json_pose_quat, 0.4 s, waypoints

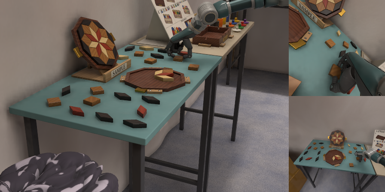R 630 -309 6, 1 0 -100, 100 9 1, 20, tips 17 21 106, 17 69 108, 6 43 74, -10 40 66, -22 39 60. Base. Camera 157 1147 479, 36 -85 -39, -92 -40 1
{"arm": {"position": [0.630, -0.309, 0.006], "rotation": [0.002, 0.675, 0.738, 0.003], "gripper": 0.020, "thumb": [0.017, 0.021, 0.106], "index": [0.017, 0.069, 0.108], "middle": [0.006, 0.043, 0.074], "ring": [-0.010, 0.040, 0.066], "little": [-0.022, 0.039, 0.060]}, "base": [0.000, 0.000, 0.000]}

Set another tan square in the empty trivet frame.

{"arm": {"position": [0.630, -0.307, 0.022], "gripper": 0.005, "thumb": [0.017, 0.027, 0.105], "index": [0.018, 0.063, 0.106], "middle": [0.007, 0.043, 0.069], "ring": [-0.010, 0.040, 0.061], "little": [-0.020, 0.039, 0.056]}}
